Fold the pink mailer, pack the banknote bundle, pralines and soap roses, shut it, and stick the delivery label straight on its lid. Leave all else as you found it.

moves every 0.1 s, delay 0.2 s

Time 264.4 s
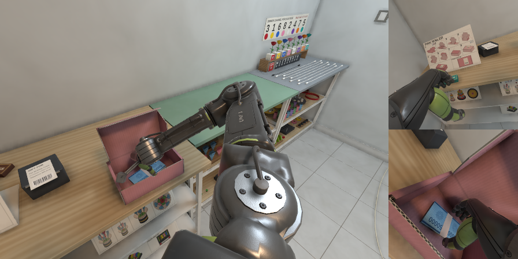C537 R455636369515597521426497567071t514504624i521591626m504588625r487584622l472586609e535557357 L382612234498592539579526444073t515497624i521409625m504409625r487409621l472408608e412548130 E434537

R505467494l500502499
R504475495t500501500
R502485497t500501500
Rl500500501
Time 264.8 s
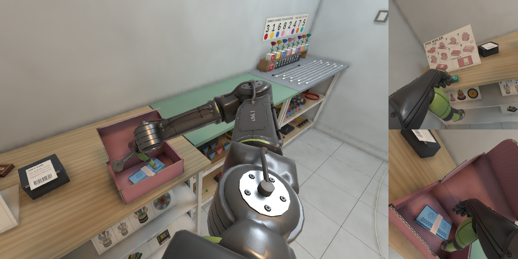C537 R457622367515597521426497567080t515499624i521594625m504594626r487594622l472594607e541556356 L382612234498592539579526444073t515497624i521409625m504409625r487409621l472408608e412548130 E434537

hold
Rl500499500
hold
hold
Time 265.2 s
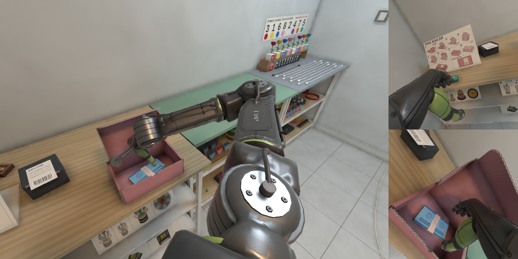C537 R458618366515597521426497567079t515500624i521594625m504594626r487594622l472595607e542556355 L382612234498592539579526444073t515497624i521409625m504409625r487409621l472408608e412548130 E434537

R501499499
hold
R501499498
hold
R501499499
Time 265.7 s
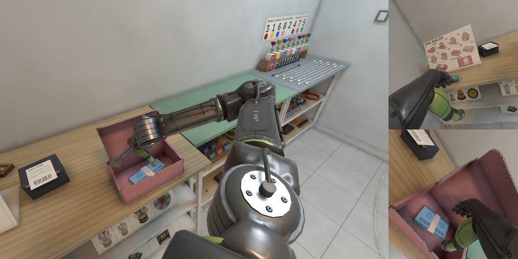C537 R458618366515597521426497568079t515500624i521594625m504594626r487594622l473592608e542556355 L382612234498592539579526444073t515497624i521409625m504409625r487409621l472408608e412548130 E434537

hold
R505494498t500489499i500508500m500512500r500512500l499509496
R513484496498499500500t500488499i500509500l500509496
R522474494497499500500i500508499r500510499
R529466492496498500500i500504498l499507496
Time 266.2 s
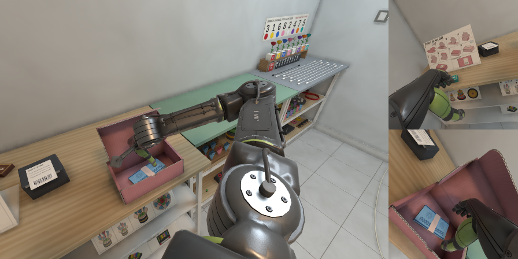C537 R458618365515597521426497567084t515498624i521596626m504596626r487597622l473593608e543556355 L382612234498592539579526444073t515497624i521409625m504409625r487409621l472408608e412548130 E434537

R532463490495497499500l499506497e534514482
R532461490495497499500m500501500
R532461490494497499500l499504498
R533462491494498499500
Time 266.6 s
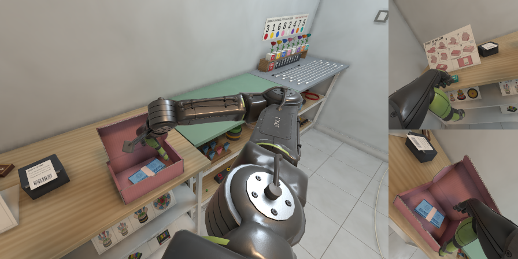C537 R469605362515598515424501565096t515488623i521602625m504606626r487607621l473601604e557559349 L382612234498592539578526444073t515497624i521409625m504409625r487409621l472408608e412548130 E434537

R532461491495498499500
R532461490495497499500
R530460494495497500500e504509495
R527458500495498501500
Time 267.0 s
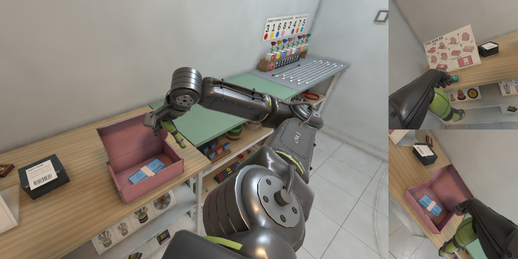C537 R483588358515599508422506562096t515488623i520601626m504606626r487607621l472605602e566565342 L382612234498592539579526444073t515497624i521409625m504409625r487409621l472408608e412548130 E434537

R518460512497498502500
R504464526499498504500e492488508
R494467535501498505500
R490469539502498506500
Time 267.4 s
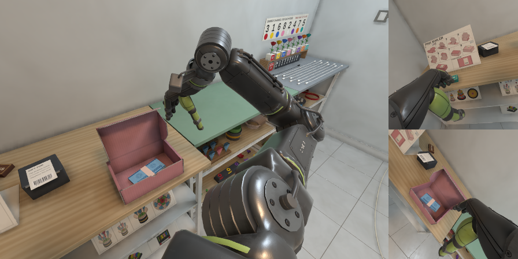C537 R494571358512599503419508559096t515488623i520601626m504606626r487607621l472605602e567568341 L382612234498592539578526444073t515497624i521409625m504409625r487409621l472408608e412548130 E434537

R487472540502499505500
R484476539501499503500
R483481535
R484485529
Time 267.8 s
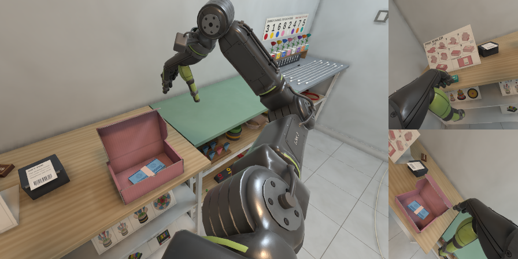C537 R490558375504600504417501556096t515488623i520601626m504606626r487607621l472605602e561561346 L382612234498592539579526444073t515497624i521409625m504409625r487409621l472408608e412548130 E434537

R489490518
R495495507
hold
hold
